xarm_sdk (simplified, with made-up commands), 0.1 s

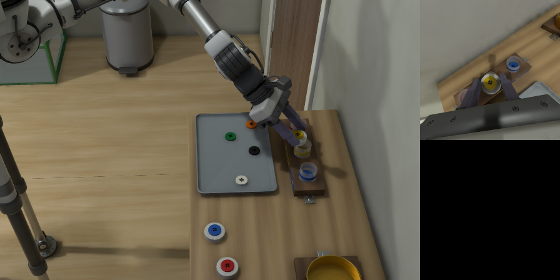R 779 -400 79, 50 -52 -69, -72 -69 -1, 43. Base. Camera 238 -1142 975, 28 64 -72, 92 -40 0
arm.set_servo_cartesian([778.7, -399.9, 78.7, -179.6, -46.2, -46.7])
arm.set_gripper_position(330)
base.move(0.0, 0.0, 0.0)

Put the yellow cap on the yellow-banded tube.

arm.set_servo_cartesian([786.6, -407.7, 76.4, -179.5, -46.2, -46.8])
arm.set_gripper_position(228)
